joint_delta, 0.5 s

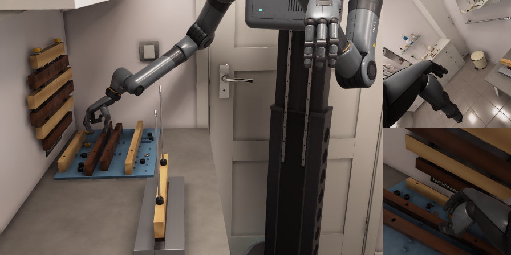R joints -23 37 8 79 22 -29 54, 348 -634 92, 20 14 -97, 56 -83 0, 31, tips 17 23 123, 26 70 125, 6 71 124, -13 40 67. L joints 20 8 -12 128 -10 -115 30, 509 216 464, 0 0 -100, -94 -33 0, 96, tips 17 13 122, 29 -106 123, 6 -107 125, -18 -107 121. Torso joints 897. Camera 1424 490 627, -79 -51 -33, -54 84 -2

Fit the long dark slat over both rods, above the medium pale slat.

R520477499464472520501500t500500500i500500500m500500500r500500500 L500500500499500500500500
